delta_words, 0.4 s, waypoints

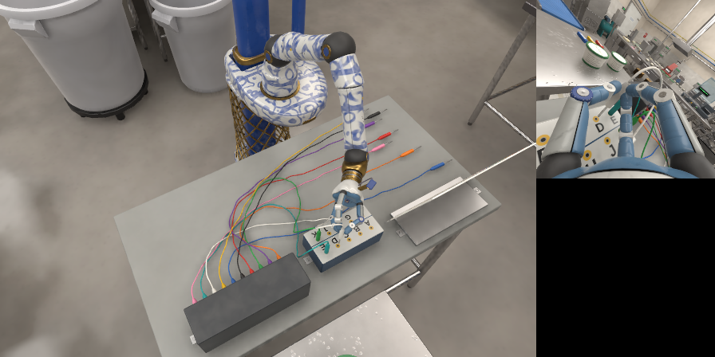R 166 958 480, -29 1 -96, -95 -11 29, 5, tips 0 -15 146, 6 5 144, -7 5 143. Base. Camera 2007, -3 83 56, 100 4 0

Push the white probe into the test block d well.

R left 4 down 17 near 4 open 3t500527483i491480488m505483492 B500500500
